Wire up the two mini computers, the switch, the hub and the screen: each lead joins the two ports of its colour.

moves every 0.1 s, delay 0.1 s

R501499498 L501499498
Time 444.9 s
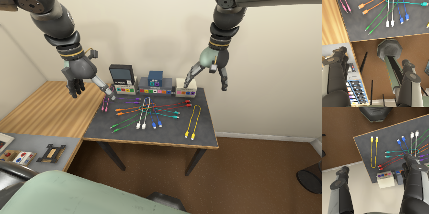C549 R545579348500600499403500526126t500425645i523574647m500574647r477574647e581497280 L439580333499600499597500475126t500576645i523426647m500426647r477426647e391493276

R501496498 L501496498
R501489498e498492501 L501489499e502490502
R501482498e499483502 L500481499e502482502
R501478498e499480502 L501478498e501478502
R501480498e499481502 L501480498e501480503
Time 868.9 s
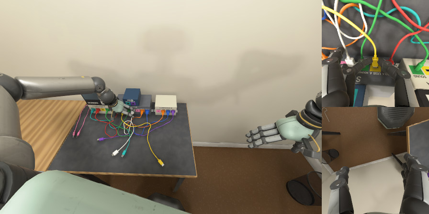C549 R604610298500600499403500525126t500425645i523574647m500574647r477574647e636517235 L435665380507596527400505509010t500514644i523422645m500487646r477422645e387557313

L500499506t500479490
L500499506
L500499504
L500499501
hold
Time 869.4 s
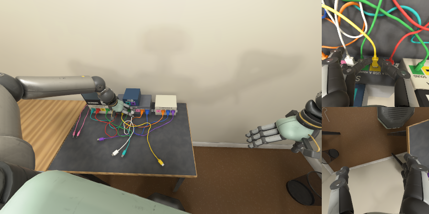C549 R604610298500600499403500525126t500425645i523574647m500574647r477574647e636517236 L435665380507596526400505508010t500514644i523422645m500487646r477422645e387557313

hold
hold
L499499505501501499500t500476487m500538476
L499500509502501498500t500473485m500541472
L499499511502501498500t500473484m500542471e503498503
L500499512
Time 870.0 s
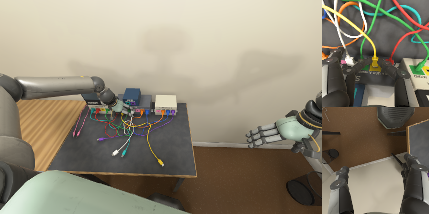C549 R604610298500600499403500525126t500425645i523574647m500574647r477574647e636517236 L435665381509596526401506509009t500513644i523422645m500486646r477422645e386557313

L500499507
L500500501
L500500500
hold
hold
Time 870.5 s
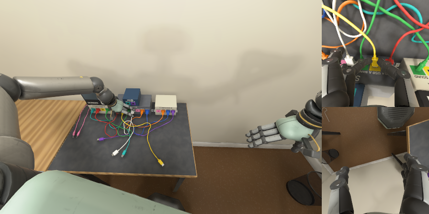C549 R605610299500600499403500525126t500425645i523574647m500574647r477574647e636517235 L435665380510596527401507509009t500513643i523422645m500486646r477422645e386556312

L500499501
L500499502t500472483m500545467
L500499506501501498500t500470482m500547465r500501500
L500499511501501497500m500547464
L500498514
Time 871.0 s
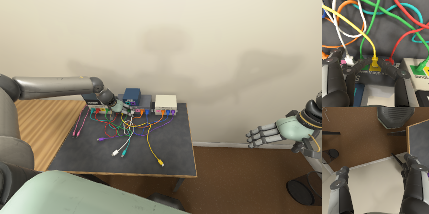C549 R604610298500600499403500525126t500425645i523574647m500574647r477574647e636517235 L435665381511596527401508510009t500512643i523422645m500486646r477422645e386557312

L500499514501500499500
L500500509
L500500504
L500500503
hold
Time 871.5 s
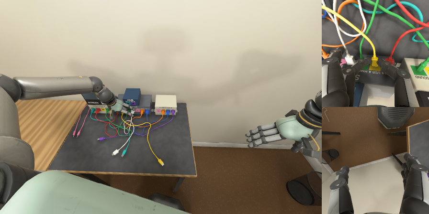C549 R605610299500600499403500525126t500425645i523574647m500574647r477574647e636517236 L435665382512596526401510510009t500512643i523422645m500486646r477423645e386557313

L500499504
hold
L500499505t500469480m500549461
L500499509502501499500t500468479m500550459
L500499513503501498500
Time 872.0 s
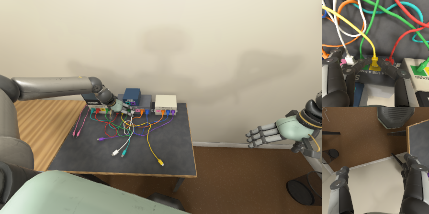C549 R605610299500600499403500525126t500425645i523574647m500574647r477574647e636517236 L435665381512596526401510510009t500512643i523422645m500486646r477423645e385557312

L501499516t500468479
L501499517503500499500
L501499511
L500500503
L500500501
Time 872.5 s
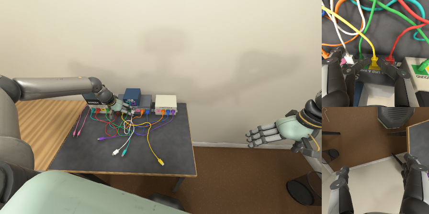C549 R605610299500600500403500525126t500425645i523574647m500574647r477574647e636517237 L435665383514595528401511512008t500511642i523422645m500486646r477423645e385558313

hold
hold
L501500503501502498500
L501500504502503497500t500470481m500549461
L501500504502503498500m500549462
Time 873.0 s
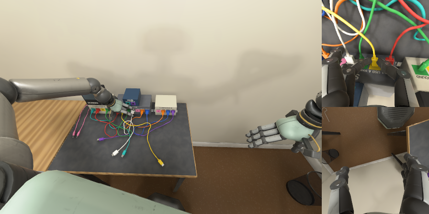C549 R604610298500600499403500525126t500425645i523574647m500574647r477574647e636517236 L435665382515595529402512513008t500511642i523422645m500486646r477423645e384558310

L501500505502503499500
L501500507t500471482m500548463
L501500510
hold
Lt500472483m500548464
